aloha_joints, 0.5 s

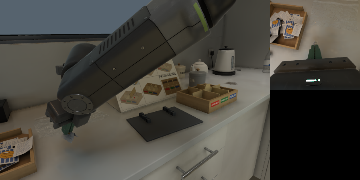R joints -12 27 96 -32 27 49, 638 17 982, 58 -12 -81, -20 -98 0, 2. Torso joints 385. Base. Camera 286 269 1203, 44 -85 -29, -89 -45 -5
[-0.218, 0.475, 1.668, -0.559, 0.471, 0.859, 0.02, 0.385, 0.000, 0.000, 0.000]

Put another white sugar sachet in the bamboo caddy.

[-0.263, 0.355, 1.675, -0.495, 0.592, 0.812, 0.04, 0.385, 0.000, 0.000, 0.000]
